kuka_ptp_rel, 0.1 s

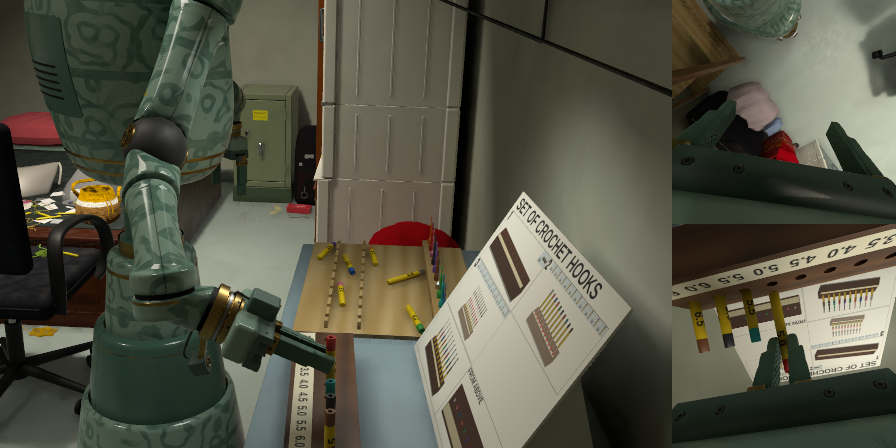R joints -28 8 100 56 123 -81 -78, -86 -669 119, 72 -55 -42, 60 80 -1, 10. L joints -6 3 -8 109 46 -125 53, 300 211 83, 0 0 -100, 0 100 0, 110. Torso joints 501. Base. Camera -597 -1326 566, 59 74 -31, 78 -62 2

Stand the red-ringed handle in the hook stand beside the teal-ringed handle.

R: PTP_REL {A1 0.21, A2 0.69, A3 0.20, A4 -1.85, A5 0.16, A6 -0.26, A7 -1.19}
R: GRIP(0.0)
